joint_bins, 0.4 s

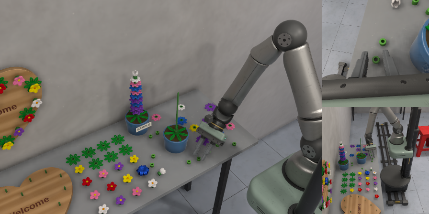R joints -2 28 18 136 73 38 26, 331 263 29, -17 69 -71, 97 24 0, 28. Torso joints 400. Camera -311 879 1050, 62 -42 -66, -55 -83 1

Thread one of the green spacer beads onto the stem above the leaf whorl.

129 135 128 127 133 125 120 25 128
